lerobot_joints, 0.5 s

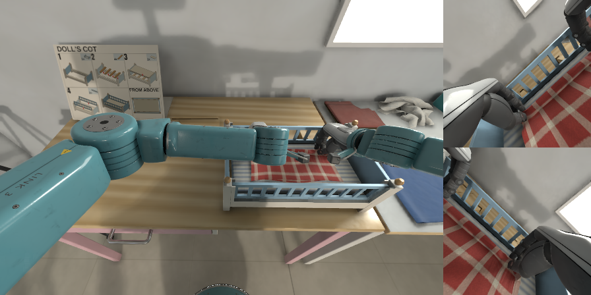R joints 85 72 -92 122 30 -54 72, 533 -310 880, 21 0 -98, 98 -1 21, 0, tips 15 38 124, 21 53 125, 3 52 125. L joints 87 -5 -94 86 28 -89 93, 537 -107 882, 21 0 -98, -98 1 -21, 0, tips 16 -38 124, 22 -53 126, 4 -52 123. Torso joints 245. Base. Head 0 49. Camera 172 0 1297, 66 0 -75, 0 -100 0
{"right_j1.pos": 85.2, "right_j2.pos": 72.1, "right_j3.pos": -92.1, "right_j4.pos": 122.2, "right_j5.pos": 30.1, "right_j6.pos": -54.3, "right_j7.pos": 72.2, "right_grip.pos": 0, "right_thumb_x.pos": 15.5, "right_thumb_y.pos": 38.2, "right_thumb_z.pos": 123.7, "right_index_x.pos": 20.8, "right_index_y.pos": 53.0, "right_index_z.pos": 125.4, "right_middle_x.pos": 3.0, "right_middle_y.pos": 52.0, "right_middle_z.pos": 124.7, "left_j1.pos": 87.2, "left_j2.pos": -4.6, "left_j3.pos": -93.6, "left_j4.pos": 86.2, "left_j5.pos": 28.1, "left_j6.pos": -88.5, "left_j7.pos": 93.0, "left_grip.pos": 0, "left_thumb_x.pos": 16.2, "left_thumb_y.pos": -38.2, "left_thumb_z.pos": 123.7, "left_index_x.pos": 21.8, "left_index_y.pos": -53.0, "left_index_z.pos": 125.6, "left_middle_x.pos": 4.2, "left_middle_y.pos": -51.8, "left_middle_z.pos": 123.3, "t1.pos": 245.5, "forward.pos": 0.0, "left.pos": 0.0, "turn_left.pos": 0.0, "pan.pos": 0.0, "tilt.pos": 48.6}

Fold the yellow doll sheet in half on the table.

{"right_j1.pos": 85.2, "right_j2.pos": 72.1, "right_j3.pos": -92.1, "right_j4.pos": 122.1, "right_j5.pos": 30.0, "right_j6.pos": -54.2, "right_j7.pos": 72.2, "right_grip.pos": 28, "right_thumb_x.pos": 15.3, "right_thumb_y.pos": 26.4, "right_thumb_z.pos": 124.8, "right_index_x.pos": 21.0, "right_index_y.pos": 67.5, "right_index_z.pos": 125.1, "right_middle_x.pos": 4.0, "right_middle_y.pos": 68.2, "right_middle_z.pos": 125.3, "left_j1.pos": 87.2, "left_j2.pos": -4.5, "left_j3.pos": -93.6, "left_j4.pos": 86.2, "left_j5.pos": 28.1, "left_j6.pos": -88.5, "left_j7.pos": 93.1, "left_grip.pos": 28, "left_thumb_x.pos": 15.3, "left_thumb_y.pos": -26.0, "left_thumb_z.pos": 124.3, "left_index_x.pos": 21.0, "left_index_y.pos": -67.7, "left_index_z.pos": 125.7, "left_middle_x.pos": 4.3, "left_middle_y.pos": -67.3, "left_middle_z.pos": 125.6, "t1.pos": 245.5, "forward.pos": 0.0, "left.pos": -0.1, "turn_left.pos": 0.0, "pan.pos": -0.1, "tilt.pos": 48.6}
